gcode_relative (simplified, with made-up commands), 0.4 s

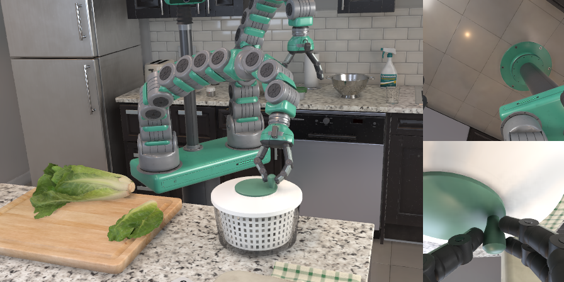R 797 -224 195, 36 -46 -81, 78 62 0, 15, tips 0 -18 146, 12 13 147, -12 17 147. L 436 194 363, 0 0 -100, -42 -91 0, 126, tips 0 75 145, 12 -74 147, -12 -74 147. Camera 1831 -1031 726, -82 49 -31, 53 85 -5

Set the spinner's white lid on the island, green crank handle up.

T1 G91 G1 X0.1 Y0.2 Z2.7 A0.0 B0.0 C0.0 S0.0
T1 M100 (thumb) 0.0 22.7 -10.8
T1 M100 (index) 0.0 -15.1 -7.4
T1 M100 (middle) 0.0 -15.6 -6.4
